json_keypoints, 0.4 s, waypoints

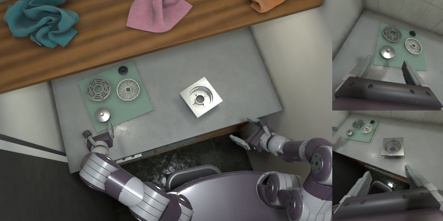R 306 -145 247, 56 39 -73, 58 -82 0, 94. L 440 434 135, 73 4 -68, 15 -98 9, 84. Base. Camera 162 193 1356, 24 -5 -97, -19 -98 0
{"right": {"points": [239.3, -191.9, 335.1, 273.1, -98.2, 247.1, 339.0, -191.2, 247.3]}, "left": {"points": [352.3, 429.0, 217.0, 447.7, 382.9, 140.3, 432.6, 485.4, 130.4]}, "base": [0.0, 0.0, 0.000]}

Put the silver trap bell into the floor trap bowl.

{"right": {"points": [239.8, -191.9, 334.9, 273.5, -98.2, 246.9, 339.5, -191.2, 247.0]}, "left": {"points": [431.4, 421.5, 174.4, 528.3, 379.1, 97.4, 517.2, 482.5, 96.8]}, "base": [-0.1, -0.1, 0.000]}
